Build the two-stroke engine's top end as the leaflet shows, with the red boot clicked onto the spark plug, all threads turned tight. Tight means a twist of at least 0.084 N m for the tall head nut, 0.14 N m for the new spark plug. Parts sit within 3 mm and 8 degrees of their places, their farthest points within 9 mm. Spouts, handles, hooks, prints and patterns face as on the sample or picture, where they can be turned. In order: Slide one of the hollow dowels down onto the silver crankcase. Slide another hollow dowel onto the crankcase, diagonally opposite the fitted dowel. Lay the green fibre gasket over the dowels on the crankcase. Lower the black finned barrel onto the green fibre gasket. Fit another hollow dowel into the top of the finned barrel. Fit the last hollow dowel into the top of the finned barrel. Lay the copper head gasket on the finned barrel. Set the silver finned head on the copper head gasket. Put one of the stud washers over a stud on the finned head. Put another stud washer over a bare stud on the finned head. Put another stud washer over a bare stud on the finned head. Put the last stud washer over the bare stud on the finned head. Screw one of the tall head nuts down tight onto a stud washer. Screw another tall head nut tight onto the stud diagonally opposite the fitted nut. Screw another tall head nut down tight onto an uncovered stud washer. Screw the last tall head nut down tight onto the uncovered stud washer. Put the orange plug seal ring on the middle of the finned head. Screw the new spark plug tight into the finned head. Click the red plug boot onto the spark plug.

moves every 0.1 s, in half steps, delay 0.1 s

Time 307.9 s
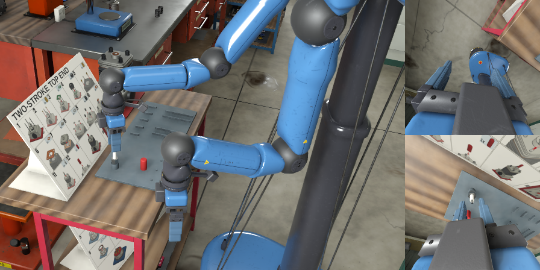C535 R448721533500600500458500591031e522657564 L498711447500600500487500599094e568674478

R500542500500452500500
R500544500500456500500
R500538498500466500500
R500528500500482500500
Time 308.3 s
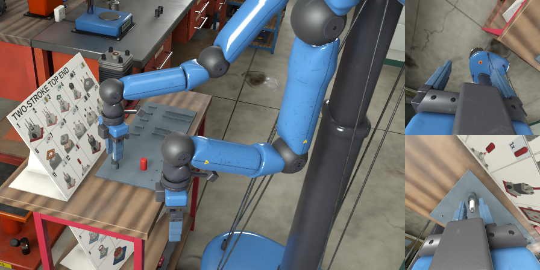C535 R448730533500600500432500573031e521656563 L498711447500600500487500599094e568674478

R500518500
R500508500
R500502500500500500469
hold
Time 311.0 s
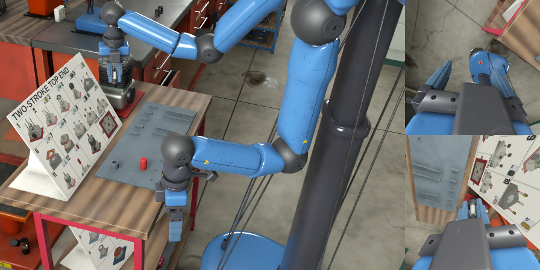C535 R440694595499600500404499472020e517657589 L498711447500600500487500599094e568674478

R484448594505454512500
R484452594507452509500
R486460594508452503500
R491482589503456492500
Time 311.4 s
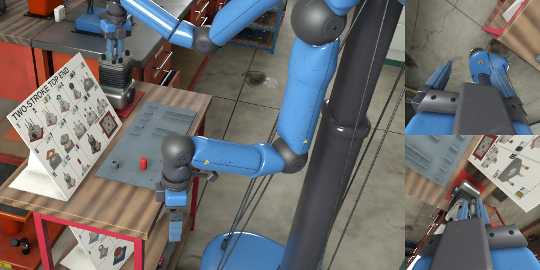C535 R436682616490600502420493440020e514653598 L498711447500600500487500599094e568674478

R494504581498460482500
R496514561498470484500
R496516537499482494500
R500510516500492498500
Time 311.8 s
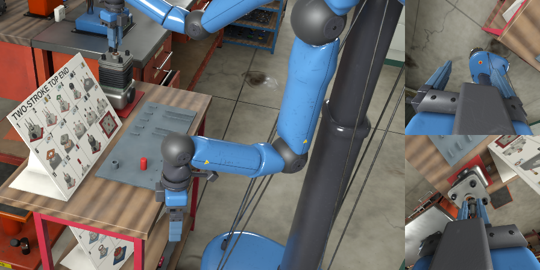C535 R435682633499600500440500420020e508645607 L498711447500600500487500599094e568674478

R502500504500498500500
hold
hold
hold
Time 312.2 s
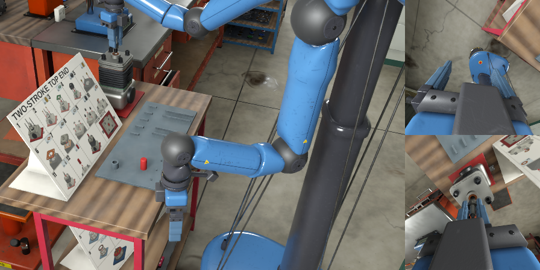C535 R435683635500600500443500418020e507644608 L498711447500600500487500599094e568674478

hold
R498500500
R498500498
hold
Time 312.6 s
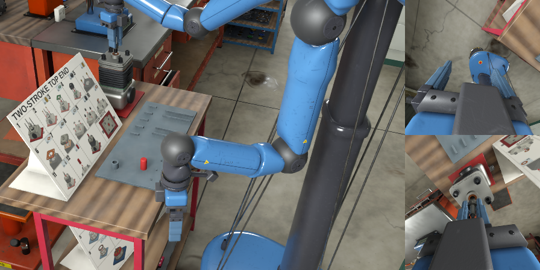C535 R435683635500600500443500418020e507644608 L498711447500600500487500599094e568674478

hold
hold
R500504502
R502508502
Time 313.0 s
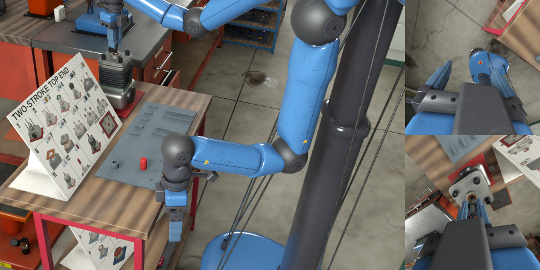C535 R434683635500600500443500418020e507644608 L498711447500600500487500599094e568674478

R502510502
R500512500
R500516500
R500516498
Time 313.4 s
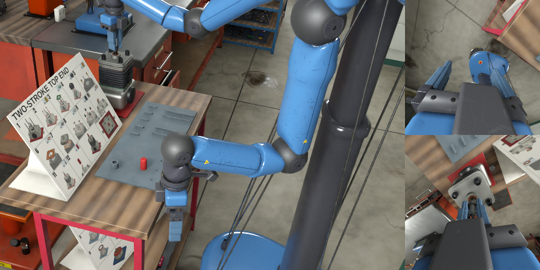C535 R435686635500600500443500418020e508644608 L498711447500600500487500599094e568674478

R500510500
R500502500
hold
hold
R500502500500550500500
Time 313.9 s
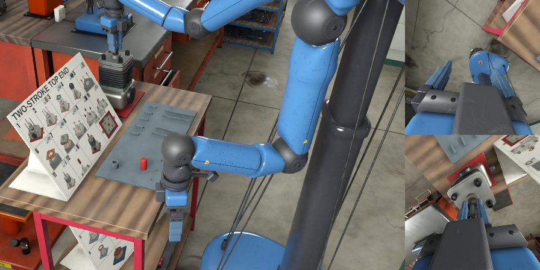C535 R435688635500600500443500418020e508644608 L498711447500600500487500599094e568674478

R500502500500600500500
R500502500500616500500
R500502500500618500500
R500502500500618500500
